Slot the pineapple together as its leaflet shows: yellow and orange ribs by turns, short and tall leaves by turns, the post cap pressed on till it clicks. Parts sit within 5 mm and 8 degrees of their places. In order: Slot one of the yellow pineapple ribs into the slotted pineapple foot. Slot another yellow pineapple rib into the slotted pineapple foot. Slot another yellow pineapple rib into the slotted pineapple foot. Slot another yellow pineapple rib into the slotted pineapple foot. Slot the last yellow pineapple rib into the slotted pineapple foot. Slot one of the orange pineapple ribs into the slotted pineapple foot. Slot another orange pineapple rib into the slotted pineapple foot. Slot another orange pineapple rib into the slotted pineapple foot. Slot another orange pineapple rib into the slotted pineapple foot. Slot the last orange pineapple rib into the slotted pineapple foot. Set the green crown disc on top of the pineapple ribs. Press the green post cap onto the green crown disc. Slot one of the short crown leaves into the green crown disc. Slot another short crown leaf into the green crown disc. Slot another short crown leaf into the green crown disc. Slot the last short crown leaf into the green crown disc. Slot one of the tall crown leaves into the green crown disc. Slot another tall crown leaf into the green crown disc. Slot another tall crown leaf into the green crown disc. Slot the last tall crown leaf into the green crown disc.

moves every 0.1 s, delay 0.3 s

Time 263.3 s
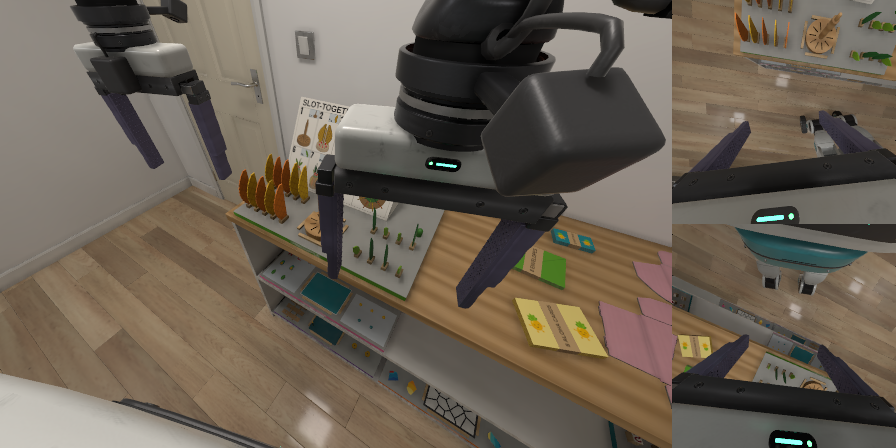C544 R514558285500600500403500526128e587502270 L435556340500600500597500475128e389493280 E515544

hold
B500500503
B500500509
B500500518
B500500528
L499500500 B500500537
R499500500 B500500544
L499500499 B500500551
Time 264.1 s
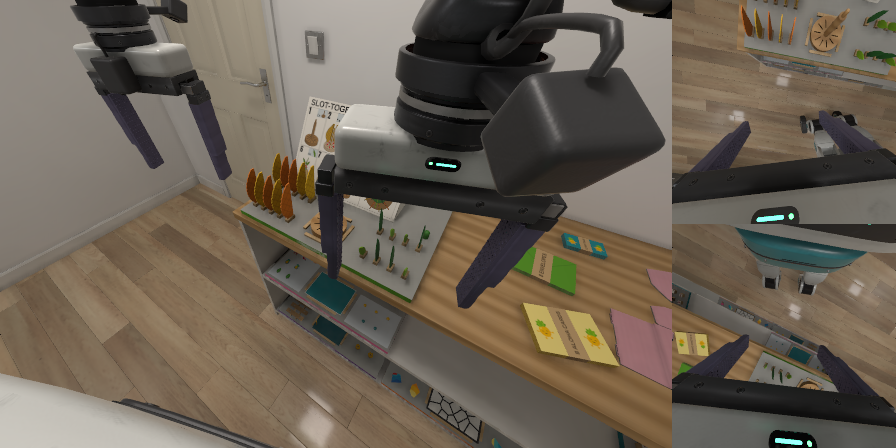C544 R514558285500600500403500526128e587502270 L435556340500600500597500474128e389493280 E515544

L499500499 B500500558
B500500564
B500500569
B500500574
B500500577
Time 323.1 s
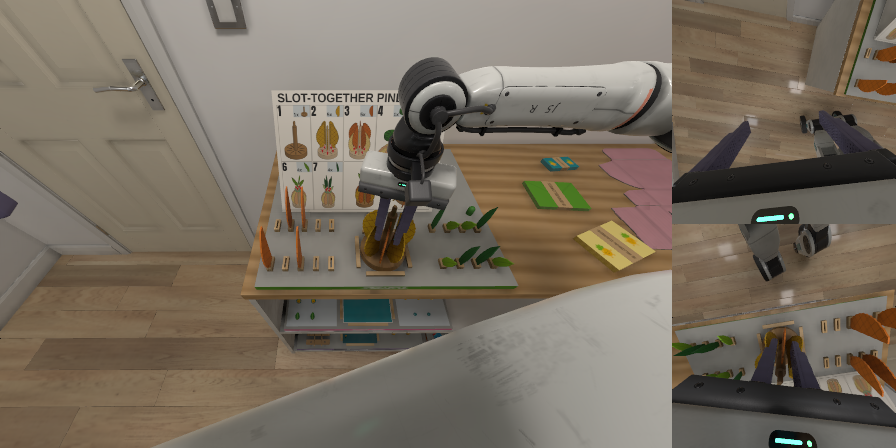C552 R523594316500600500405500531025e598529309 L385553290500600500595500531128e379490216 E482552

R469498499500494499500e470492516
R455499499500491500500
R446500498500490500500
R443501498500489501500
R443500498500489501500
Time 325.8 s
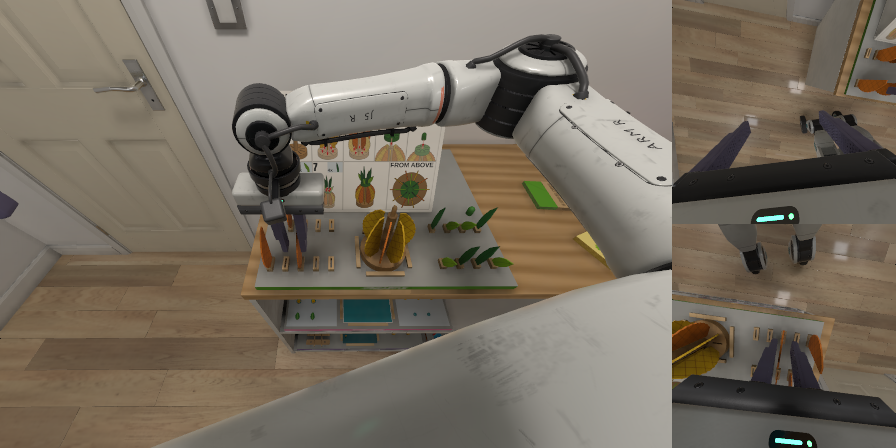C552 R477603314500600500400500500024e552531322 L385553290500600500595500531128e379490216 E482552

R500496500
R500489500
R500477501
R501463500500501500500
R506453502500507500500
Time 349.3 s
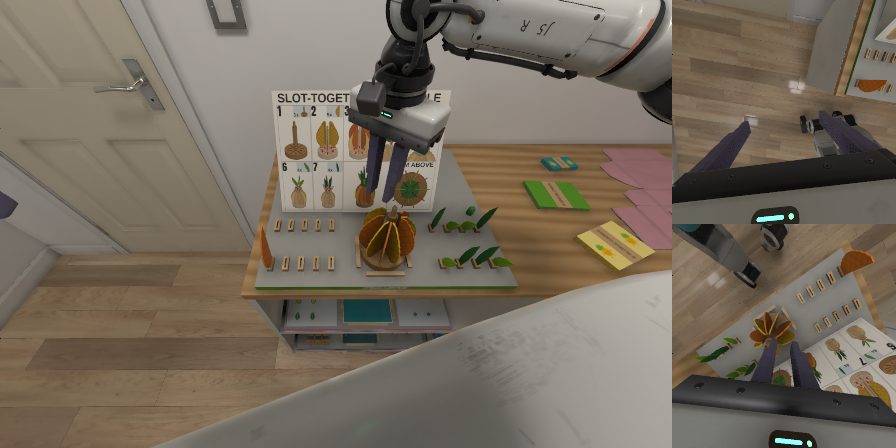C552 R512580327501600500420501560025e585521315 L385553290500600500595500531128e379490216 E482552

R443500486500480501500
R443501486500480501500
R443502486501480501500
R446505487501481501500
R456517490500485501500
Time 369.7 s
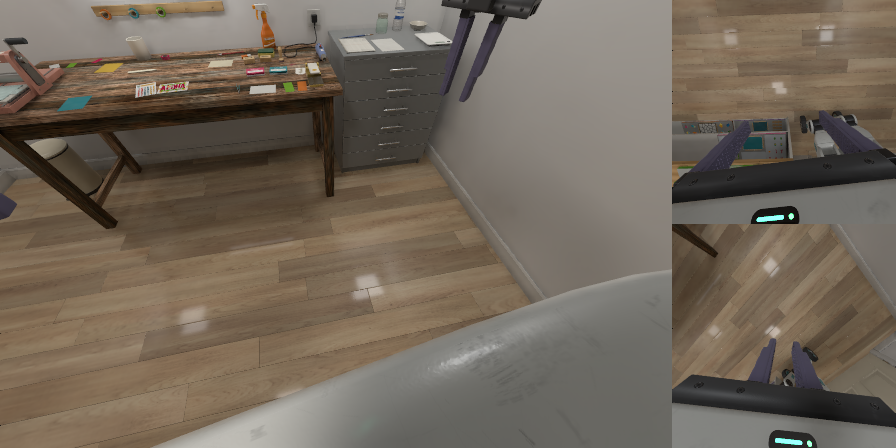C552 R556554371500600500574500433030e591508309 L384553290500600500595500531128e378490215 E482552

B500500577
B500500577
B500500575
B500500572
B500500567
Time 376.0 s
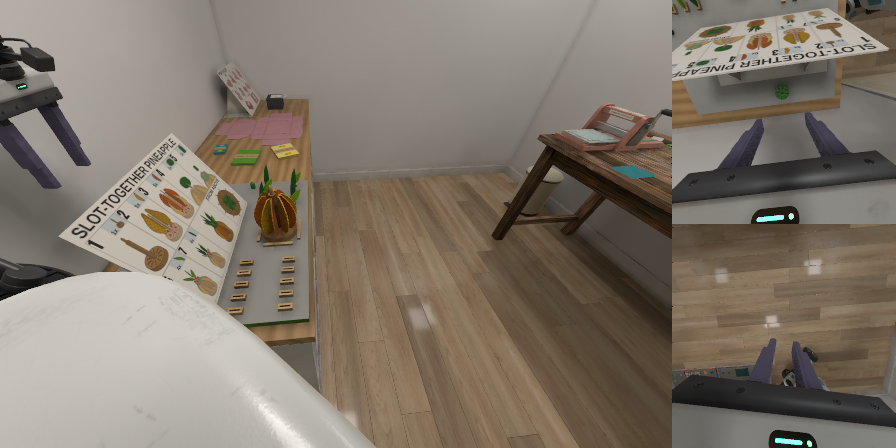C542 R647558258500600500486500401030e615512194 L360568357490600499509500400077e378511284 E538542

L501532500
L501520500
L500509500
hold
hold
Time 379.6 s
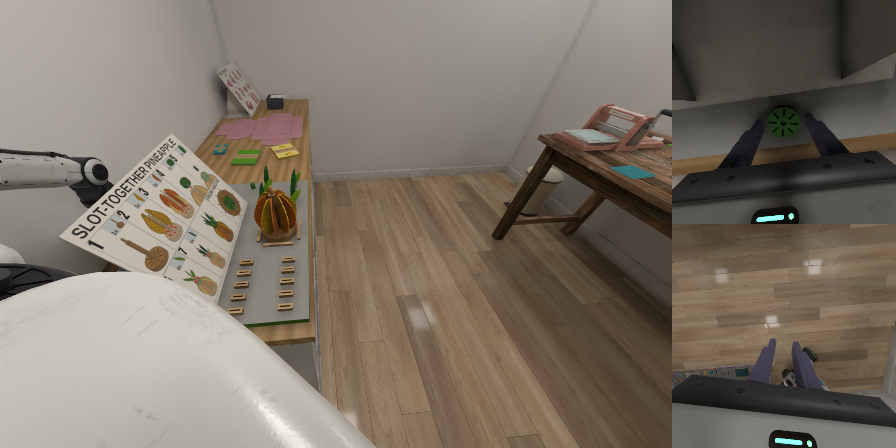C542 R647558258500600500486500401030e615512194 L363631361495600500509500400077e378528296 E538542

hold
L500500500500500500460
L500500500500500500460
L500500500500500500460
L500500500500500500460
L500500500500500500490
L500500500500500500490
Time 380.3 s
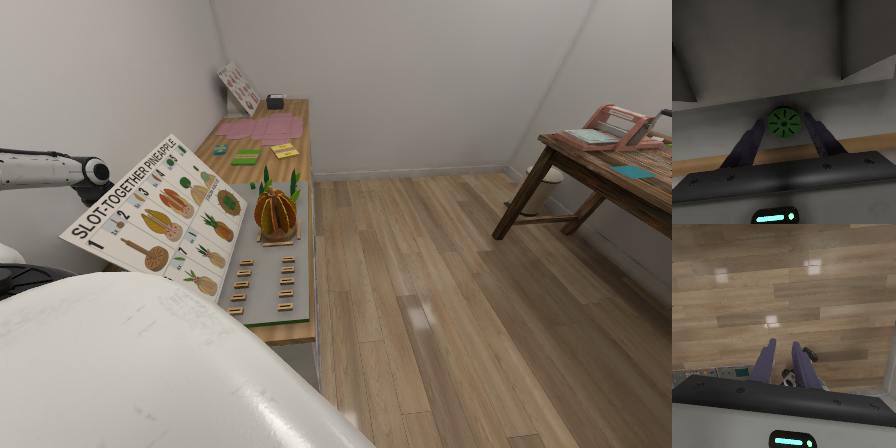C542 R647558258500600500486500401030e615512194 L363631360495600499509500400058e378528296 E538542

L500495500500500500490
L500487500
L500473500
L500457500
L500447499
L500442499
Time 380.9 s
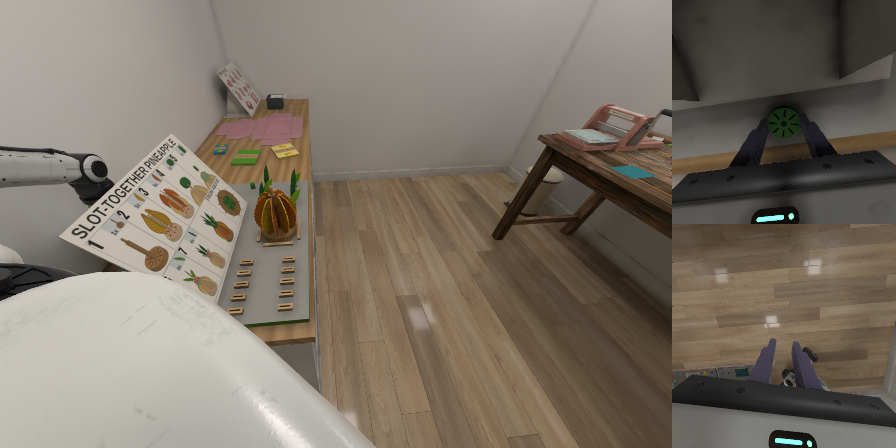C542 R647558258500600500486500401030e615512194 L363626360495600500509500400058e377526293 E538542

L500441500
L500441500
L500440500
L500440500
L500442500
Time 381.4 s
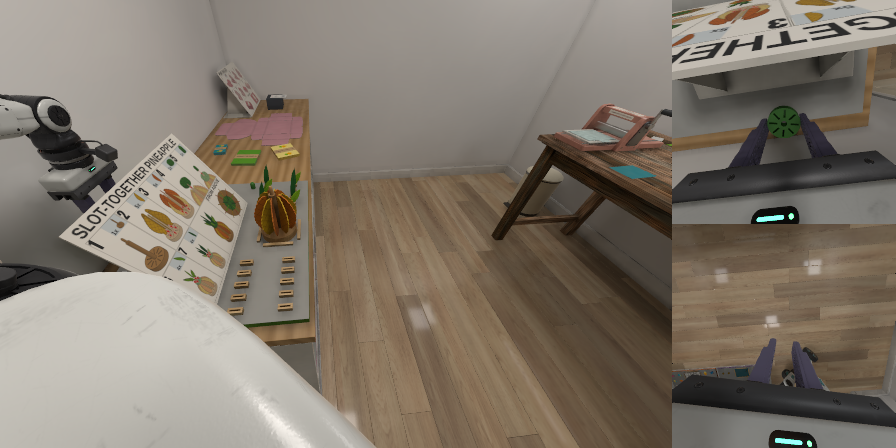C542 R647558258500600500486500401030e615512194 L363596361495600500509500400058e376518286 E538542

L501446500
L508457503
L519473506500499500500
L533487510500497500500e508489509
L546495515500497499500e512484511
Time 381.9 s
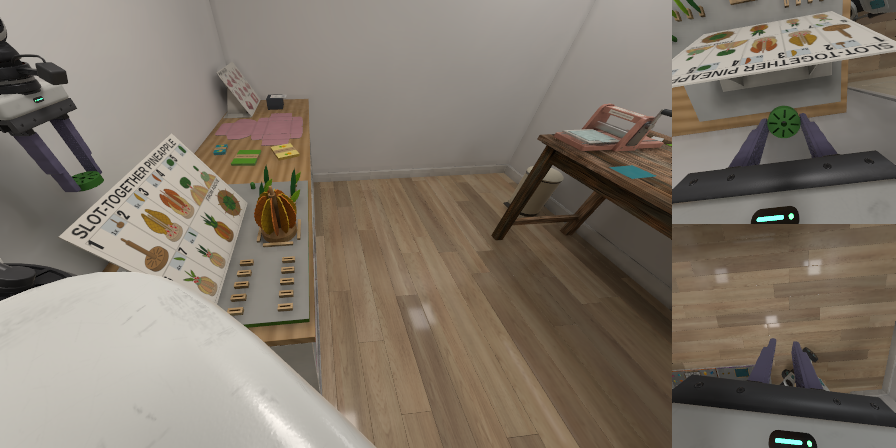C542 R647558258500600500486500401030e615512194 L363564361495600500509500400058e379512289 E538542

L555499517500497499500e512488515
L558501518500496499500e512495520
L558501518500496499500e513498522
L557501517500496499500e516496523
L558500517501496499500e520492522
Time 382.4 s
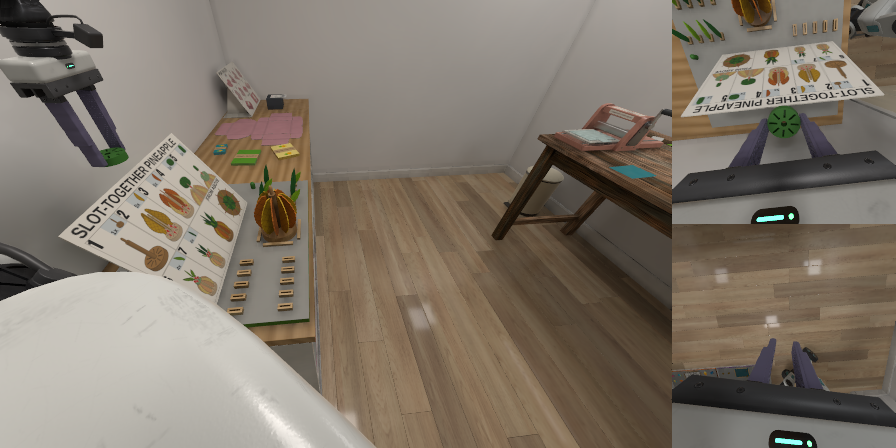C542 R647558258500600500486500401030e615512194 L386558368494600499514500401058e385506296 E538542

L558500518501496499500e526488523
L558503519500496499500e531486523
L558509519501496498500e533487523
L558520519501496498500e532495524
L557534518501496499500e532503526
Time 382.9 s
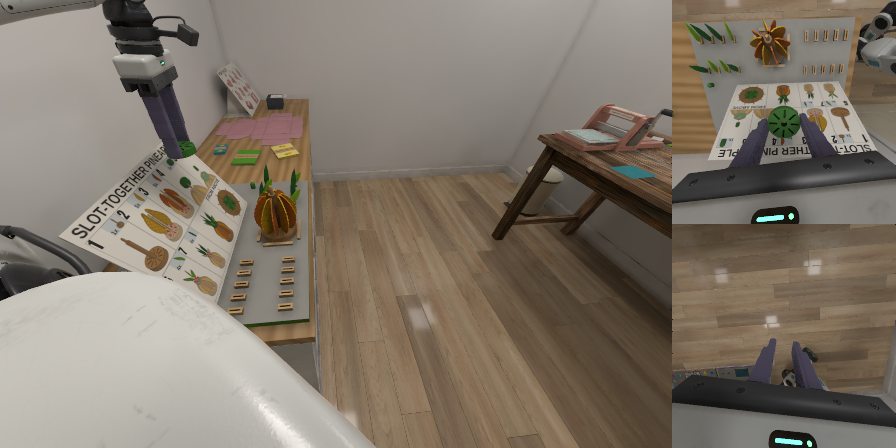C542 R647558258500600500486500401030e615512194 L418558377494600498522500402058e399500310 E538542

L550545516501497499500e529507524
L538549513501498498500
L524541509501498498500
L510529504
L502515502
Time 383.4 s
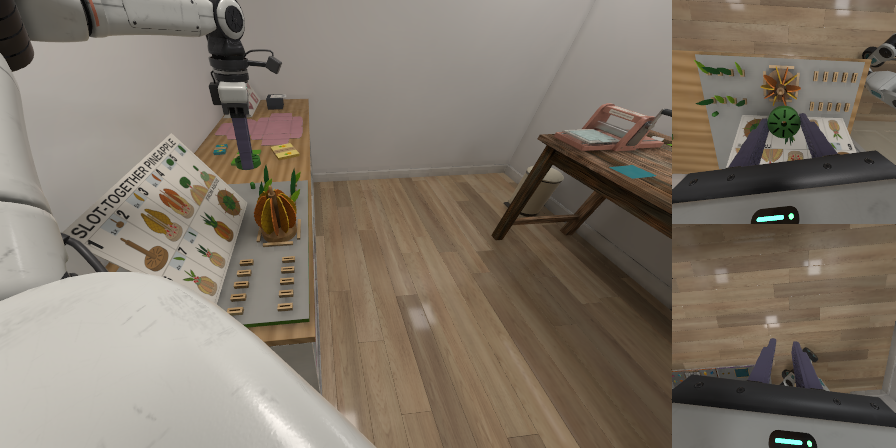C542 R647558258500600500486500401030e614512194 L448576385494600497528499404058e417501323 E538542

L500506501
hold
hold
hold
hold
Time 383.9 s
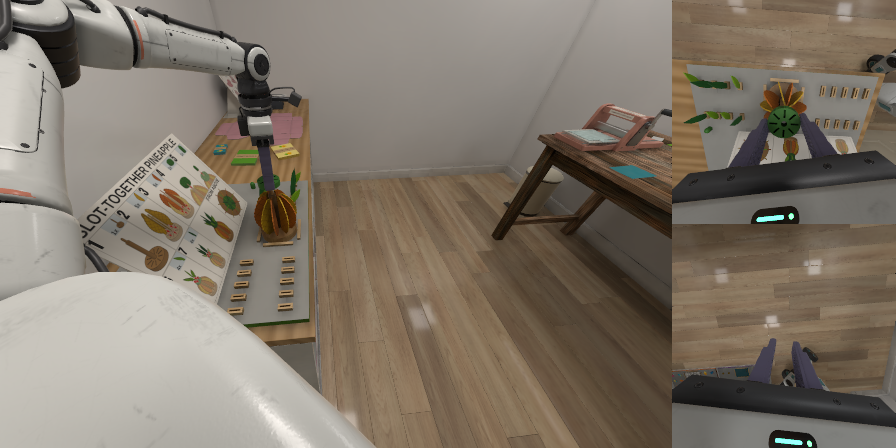C542 R647558258500600500486500401030e615512194 L453587387495600498529500404058e419504325 E538542

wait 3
L500502500
L500504500
L500505500
L500505500
L500505500
L500505500
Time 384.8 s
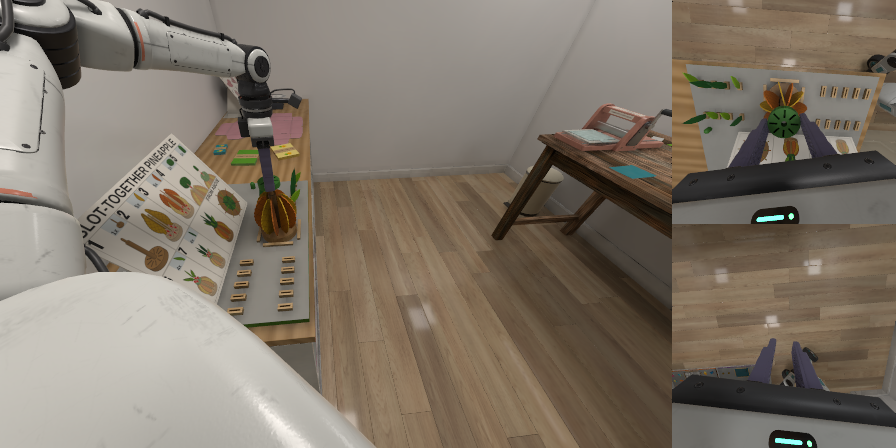C542 R647558258500600500486500401030e615512194 L453588387495600498529500404058e418504326 E538542

L499506500
L499505500
L500505500
L500505500
L500505500
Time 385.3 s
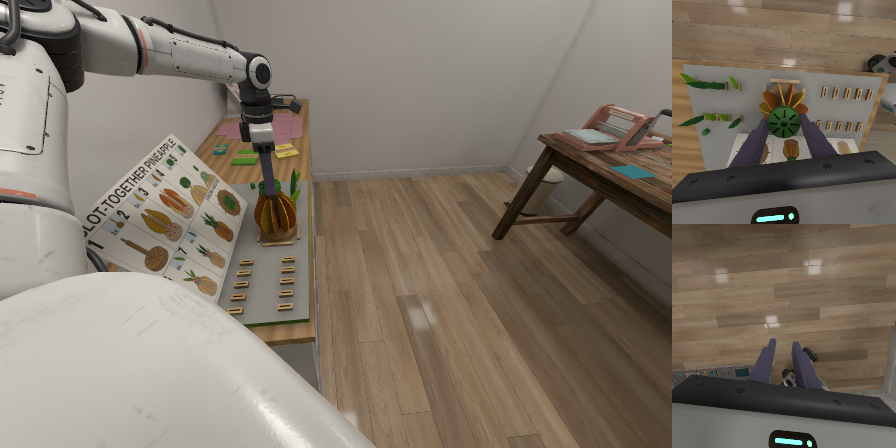C542 R647558258500600500486500401030e615512194 L453591387495600498529500404058e418505326 E538542

L499505500
L499505500
L500504500
L500502500
hold
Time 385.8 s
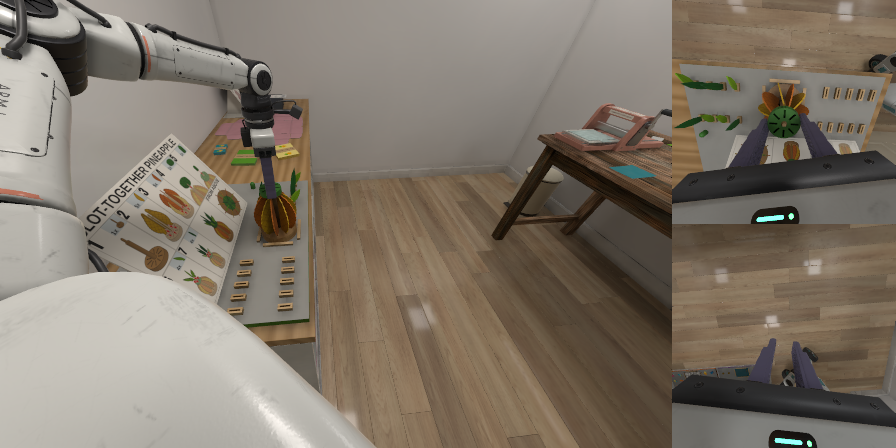C542 R647558258500600500486500401030e615512194 L453594387495600498529500404058e418506327 E538542

hold
L500500500500500500512
hold
hold
hold
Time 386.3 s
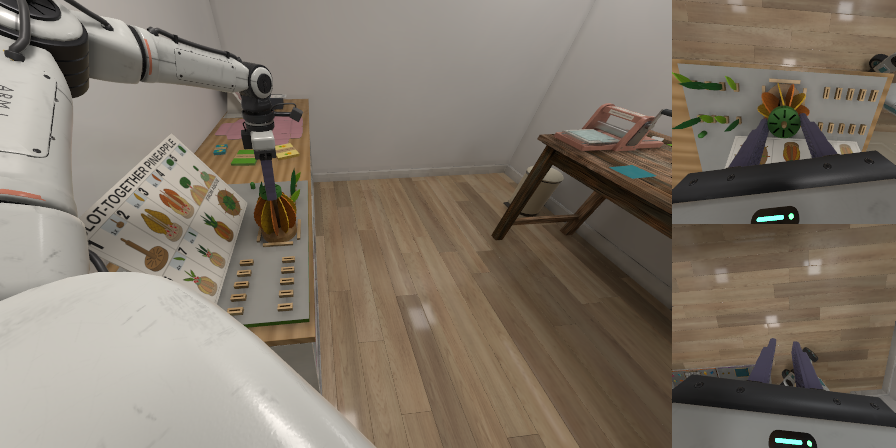C542 R647558258500600500486500401030e615512194 L453594387495600498529500404058e418506327 E538542

hold
L500500500
L500497500
L500491500
L500479499
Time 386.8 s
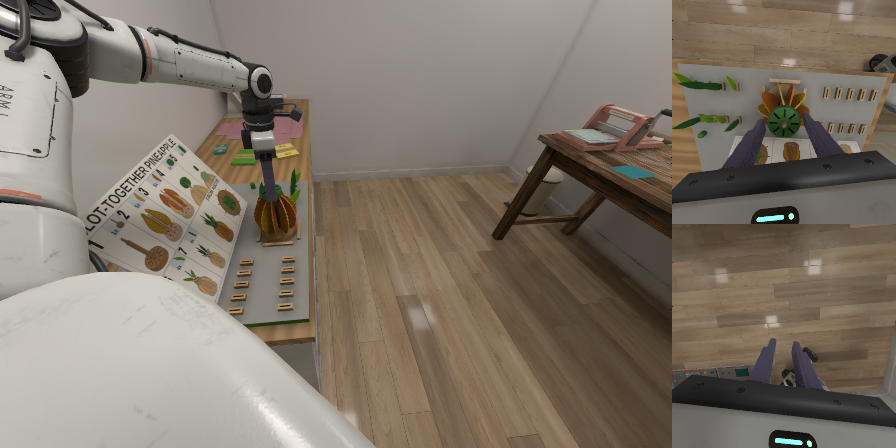C542 R647558258500600500486500401030e615512194 L453594387495600498529500404070e418506327 E538542

L501467497
L503458491e496482487
L504452480500500499500e490479482
L506451470501500498500
L508453463501500497500
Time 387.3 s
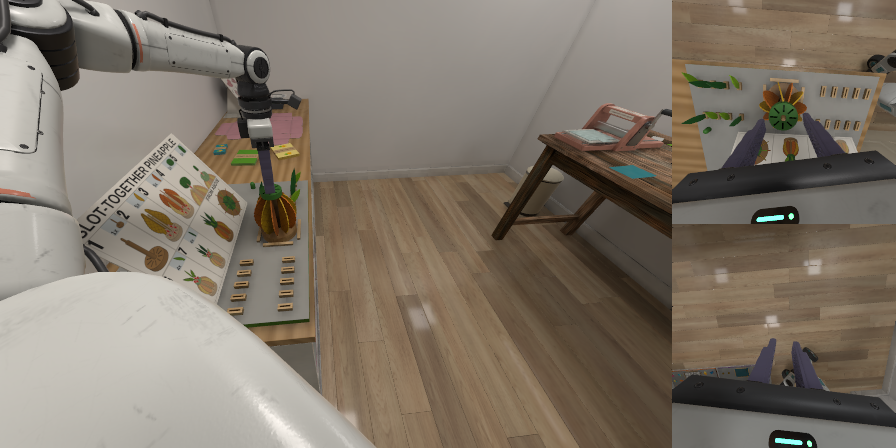C542 R647558258500600500486500401030e615512194 L453583386496600498529500404070e417501323 E538542

L507462466
L505474476499500499500
L503485487499500499500
L501494495
hold
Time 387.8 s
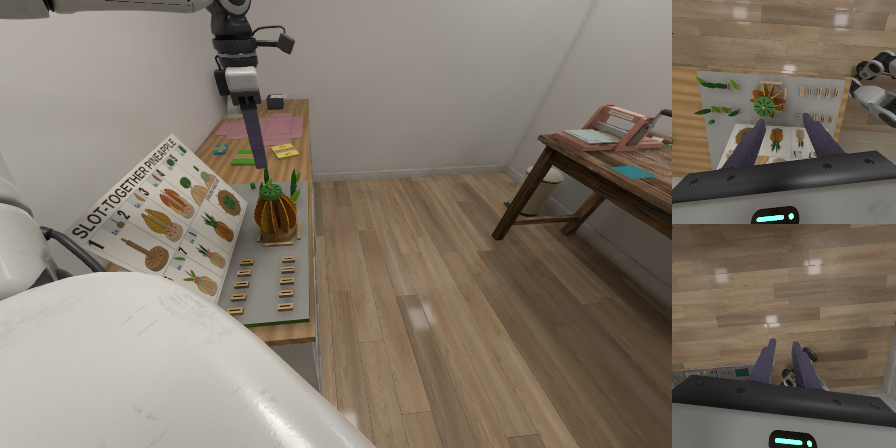C542 R647558258500600500486500401030e615512194 L457559370499600501529501404070e408493312 E538542

hold
hold
B500500495
B500500485
B501500475
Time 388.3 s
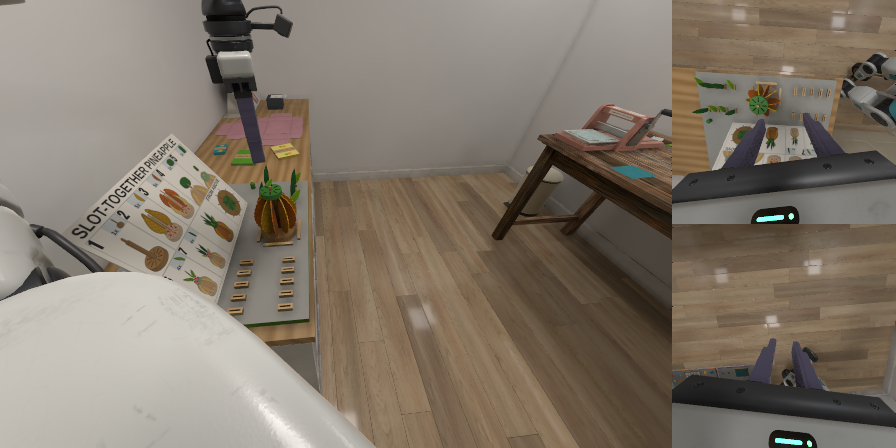C542 R647558258500600500486500401030e615512194 L457556368500600500529500404070e407493311 E538542

R501500499 L502500500 B501500465
R501500499 B501500456
B501500448
R500500499 B501500441
R500500499 L501500500 B502500435
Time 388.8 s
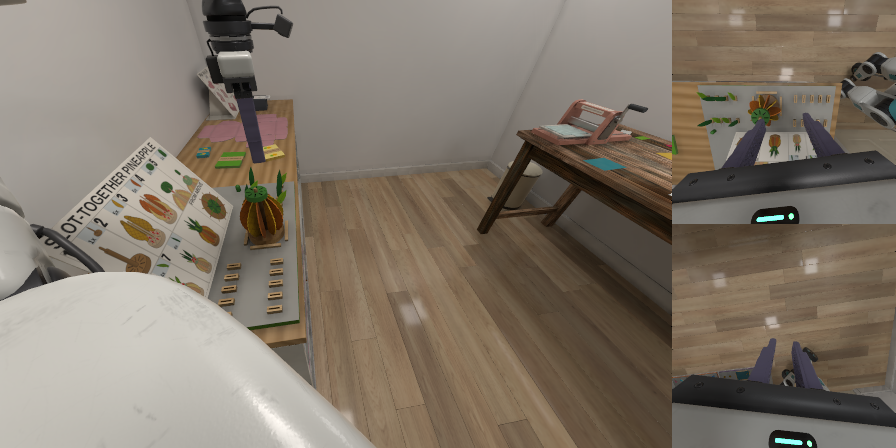C542 R647558258500600500486500401030e614512191 L457556368500600500529500404070e410493313 E538542

B502500430
B502500426
R500500499 B502500424
B502500423
B501499423
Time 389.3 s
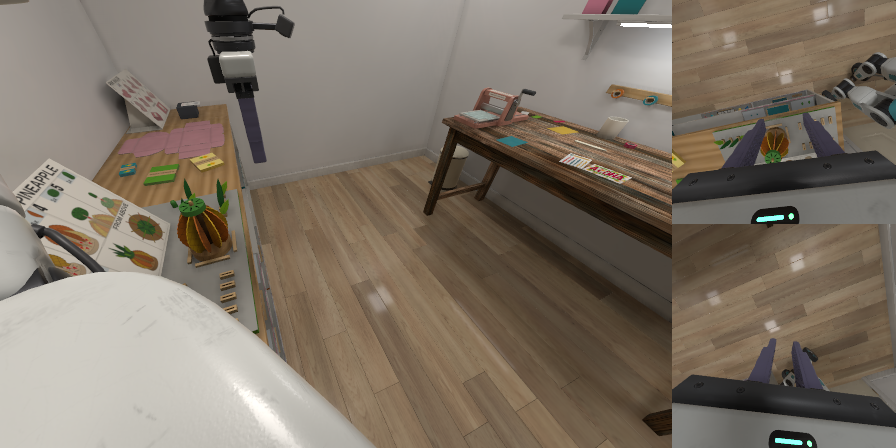C542 R647558258500600500486500401030e614512190 L457556368500600500529500404070e411493314 E538542

B501499425
B502500429
B502500433
B501500439
B501500446
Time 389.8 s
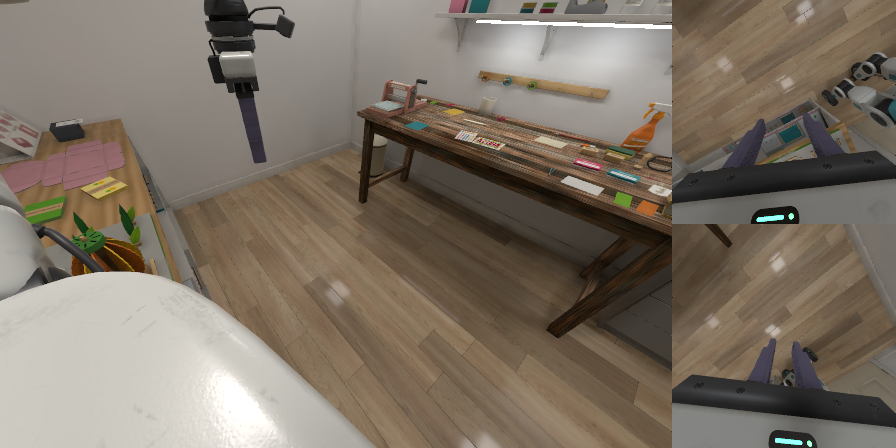C542 R647558258500600500486500401030e614512190 L457556368500600500529500404070e411493314 E538542

R500500500 B501500454
L499500500 B501500462
B501500471
R499500501 L499500500 B500500482
L499500500 B500500492
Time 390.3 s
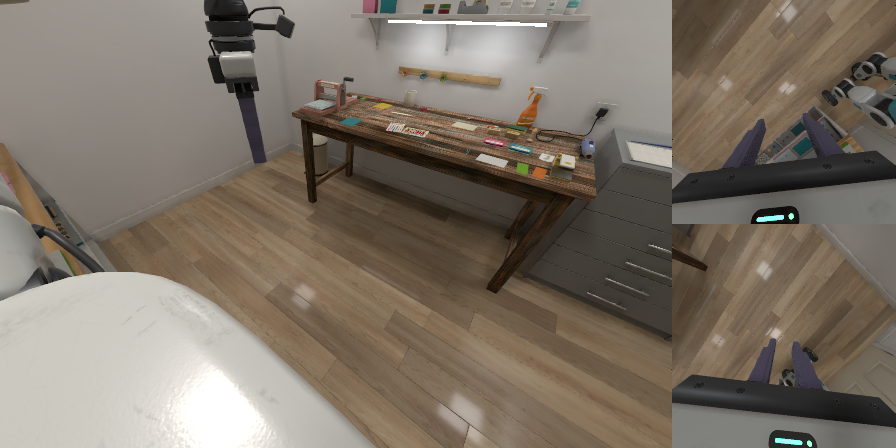C542 R647558258500600500486500401030e614512192 L457556368500600500529500404070e409493313 E538542

R499500502 L498500500 B502500501
B505500508
L500501501 B509500514
B514500520
R500500500 B519501526
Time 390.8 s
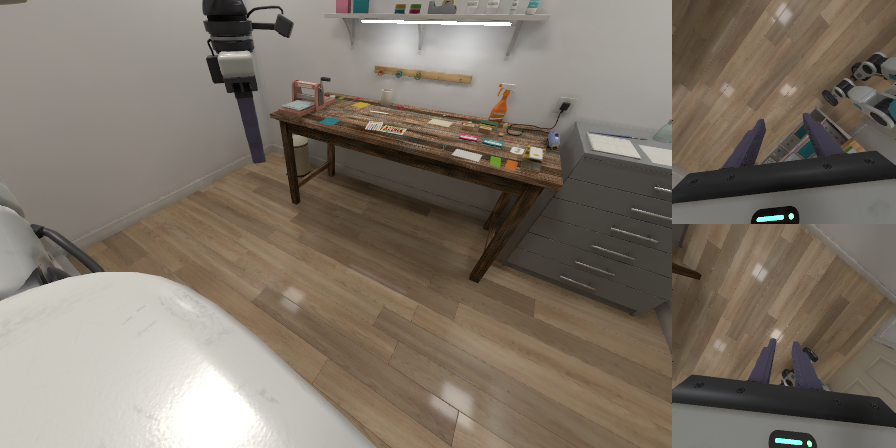C542 R647558258500600500486500401030e615512195 L457556368500600500529500404070e407493311 E538542

R500500501 B523501532
L499501501 B526501537
R500500501 L499500500 B529501543
R500500501 B533501548
B537502553
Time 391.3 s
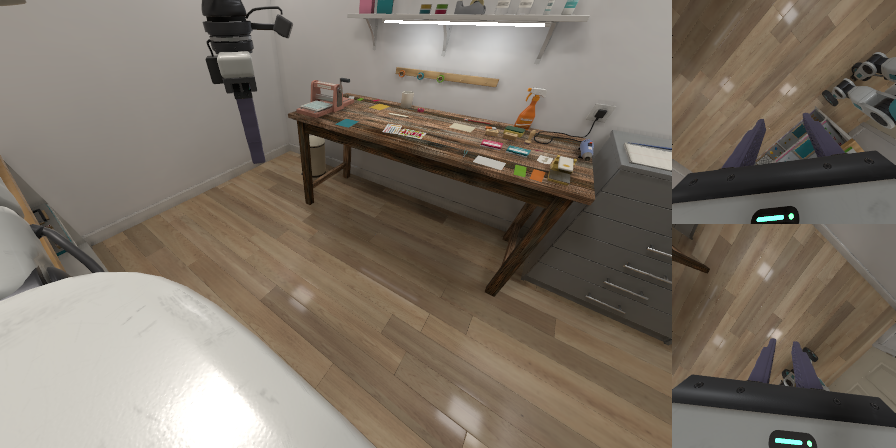C542 R647558258500600500486500401030e616512197 L457556368500600500529500404070e407493311 E538542

B540502558
B543503562
L499500500 B545503566
B548503570
R499500501 B550503573
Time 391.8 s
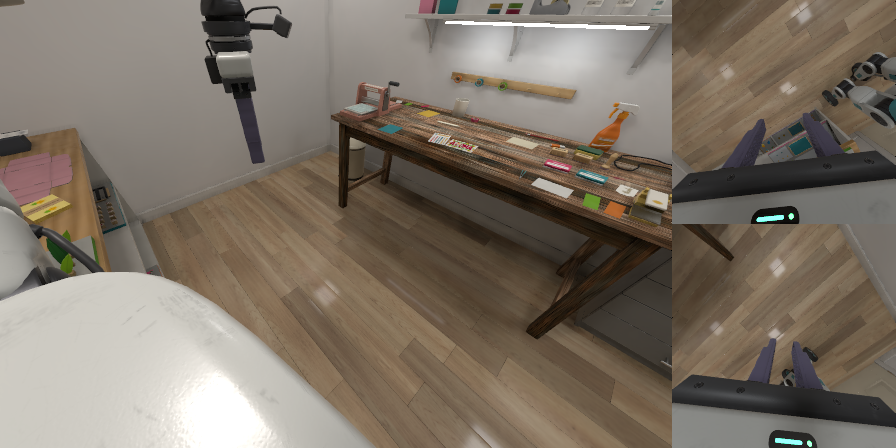C542 R647558259500600500486500401030e616512200 L457556368500600500529500404070e406493311 E538542

B552504575
B553504578
B554504580
B556504581
L499500500 B557504582
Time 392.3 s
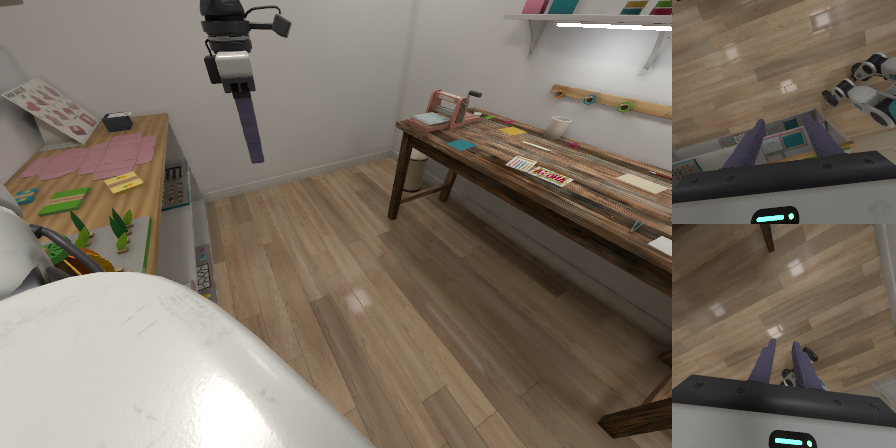C542 R647558259500600500486500401030e617512201 L456556368500600500529500404070e406493311 E538542

R500500501 B556504582
B556505582
B556505582
B556504581
B555504580
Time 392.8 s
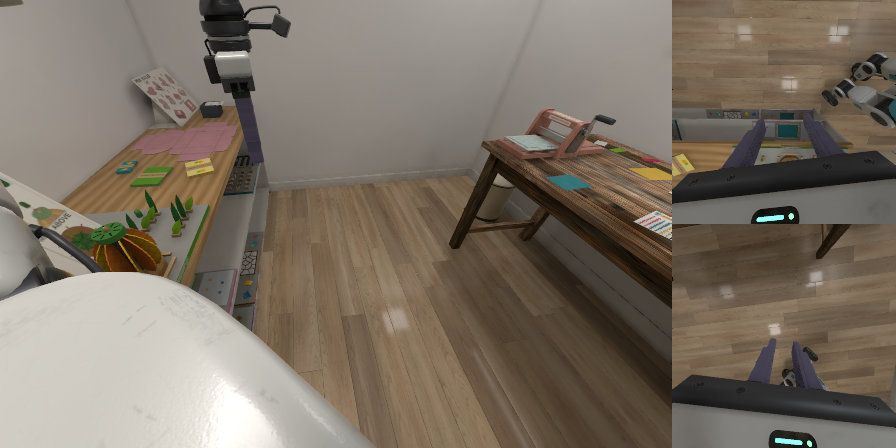C542 R647558259500600500486500401030e617512201 L456556368500600500529500404070e405493311 E538542

B553504578
B551503575
B550503572
B548503569
B545503566
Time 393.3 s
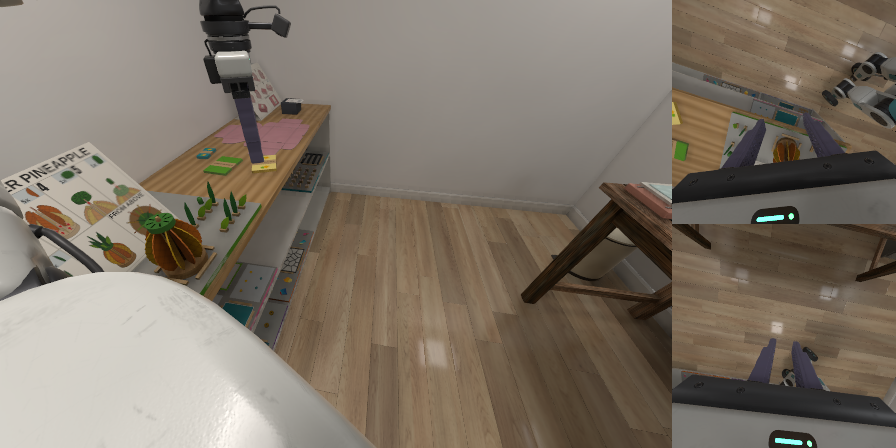C542 R647558259500600500486500401030e617512201 L456556368500600500529500404070e406493311 E538542

B542502562
R500499499 L500500500 B539502558
B536502553
B533502548
B530501542
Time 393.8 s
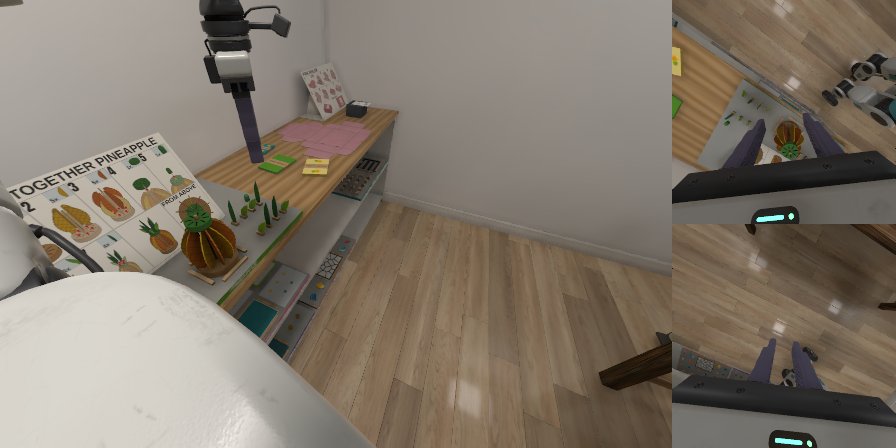C542 R647558259500600500486500401030e616512199 L456556368500600500529500404070e406493311 E538542

B526500537
R500500498 B521500532
B517501526
L500500499 B514501519
B510500513
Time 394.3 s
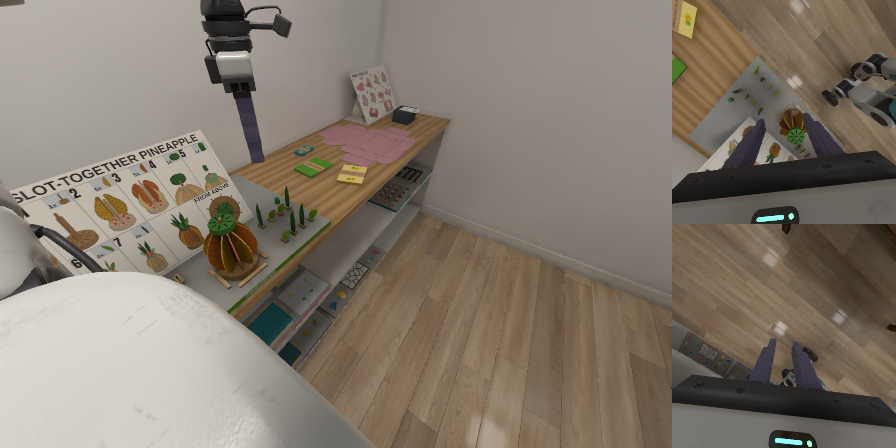C542 R647558259500600500486500401030e615512196 L456556368500600500529500404070e406493311 E538542

R501500499 L502500500 B505500507
L501499499 B501500504
B501500506
B502500513
B504500522
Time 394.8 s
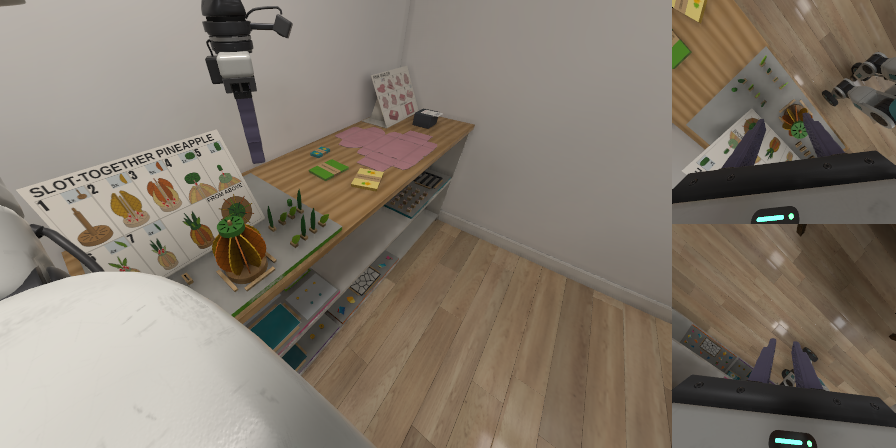C542 R647558258500600500486500401030e614512194 L457556368500600500529500404070e407493311 E538542

L499500501 B506500529
R499500501 B508500536
B508500543
L500501500 B509500549
B510500555
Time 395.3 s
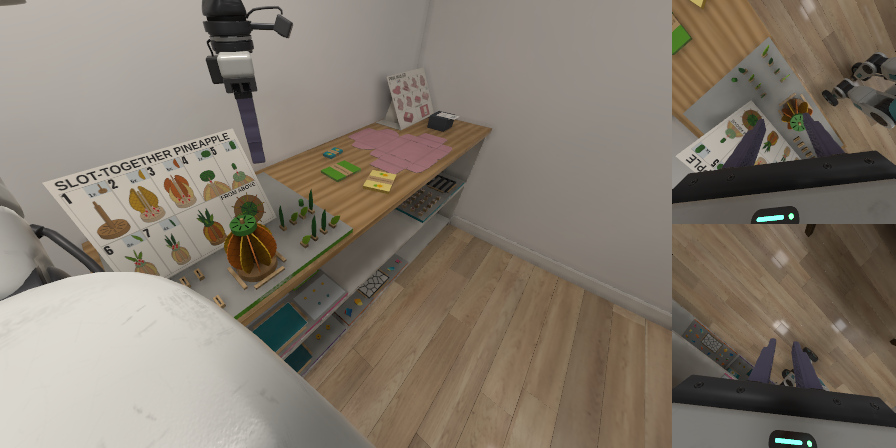C542 R647558258500600500486500401030e615512197 L457556368500600500529500404070e406493310 E538542

R500500501 L499500500 B512501560
B513501565
B513501569
B513501573
R499499500 B514501576
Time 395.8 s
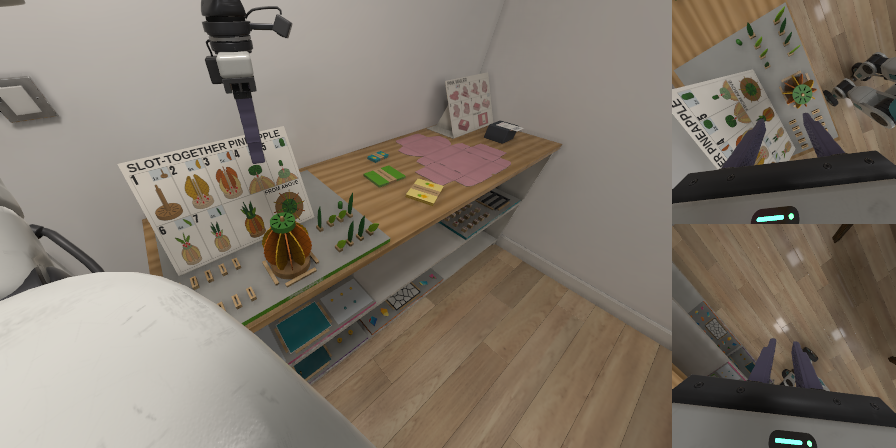C542 R647558259500600500486500401030e615512199 L456556368500600500529500404070e405493310 E538542

L499500500 B515501578
R500500501 B515501580
B515501581
B515501581
B515501580
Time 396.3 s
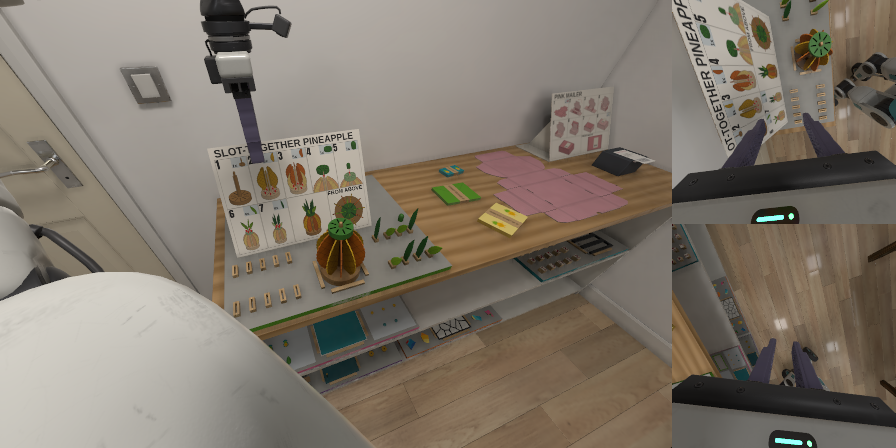C542 R647558259500600500486500401030e615512199 L456556368500600500529500404070e404493309 E538542

B515501578
B515501576
B514501574
B513501571
B513501567
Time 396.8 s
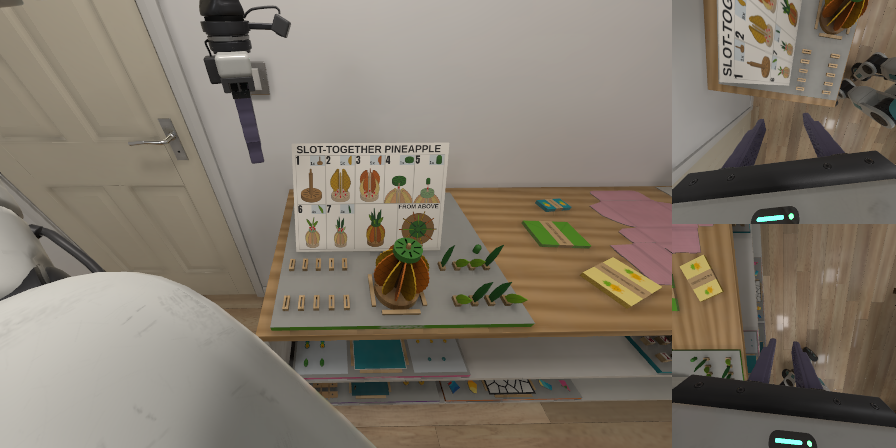C542 R647558259500600500486500401030e616512199 L456556368500600500529500404070e404494309 E538542

B512501563
L501500500 B511501557
R500500499 B509500551
B508500545
B507500539
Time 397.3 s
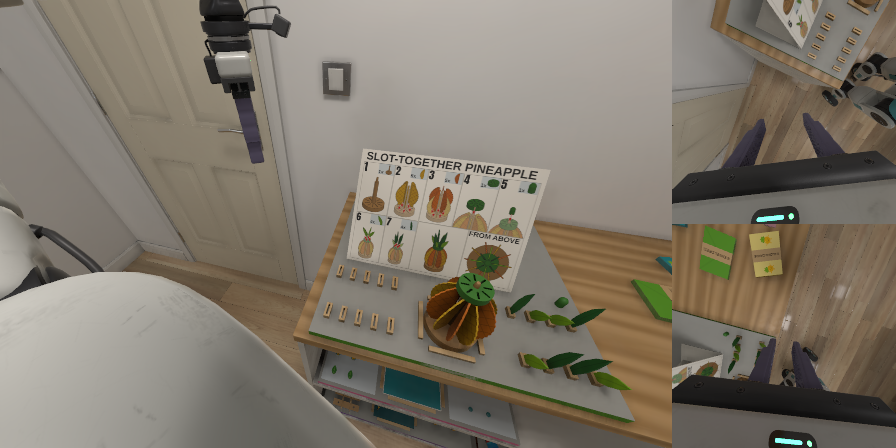C542 R647558259500600500486500401030e615512198 L456556368500600500529500404070e405493310 E538542

B506500532
R500500499 L501500500 B505500525
B504500517
R501500498 L501500500 B502500510
R501500499
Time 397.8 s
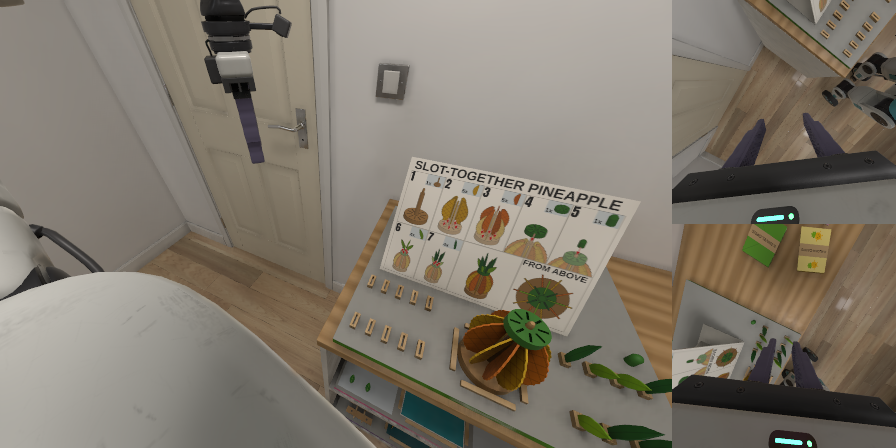C542 R647558259500600500486500401030e615512195 L457556368500600500529500404070e406493311 E538542

hold
hold
hold
L500500500
hold
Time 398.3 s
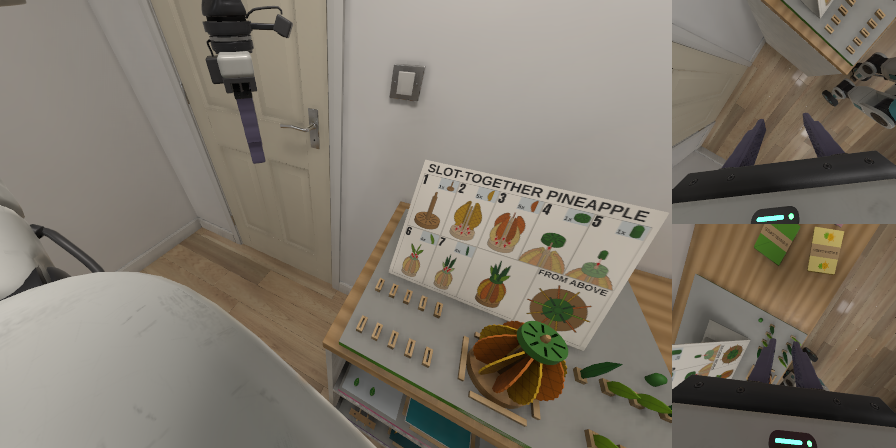C542 R647558258500600500486500401030e615512194 L457556368500600500529500404070e407493311 E538542

hold
E495501
E476504
E445509
E412515
E384520
E369523
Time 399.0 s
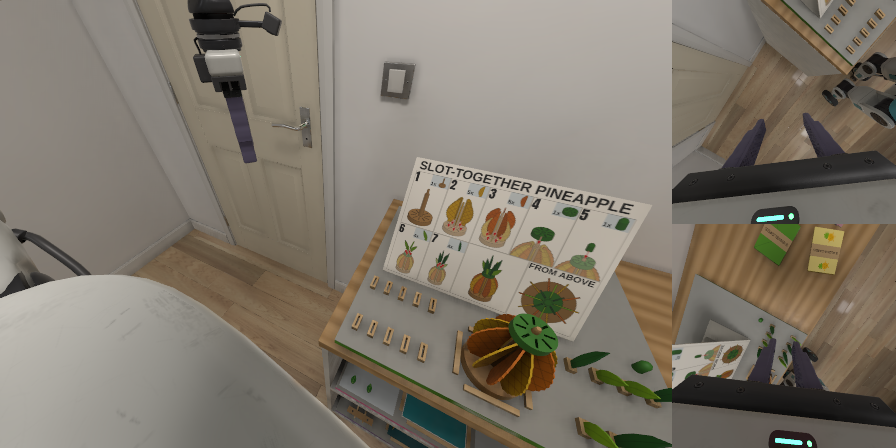C543 R644558272500600500496500400030e617512205 L444556363500600500538500408070e400493303 E533543

E367524
E379521
E405517
E440511
hold
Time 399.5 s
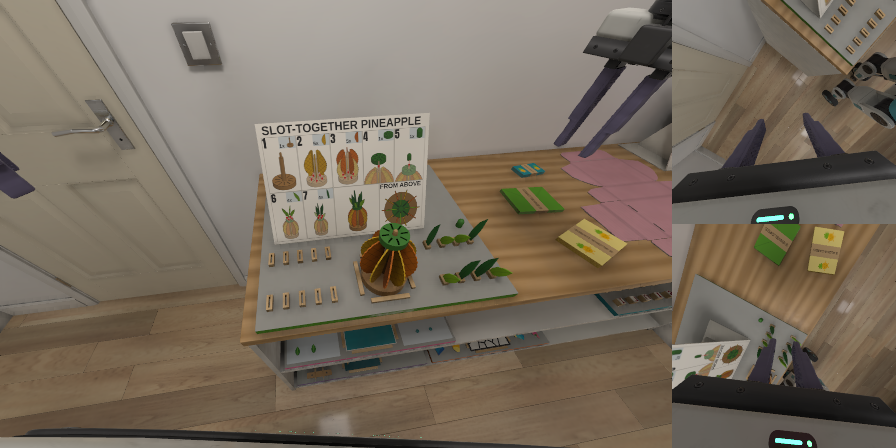C550 R584555355500600500559500419030e606509287 L372554302500600500588500452070e375490227 E494550

hold
hold
hold
hold
hold
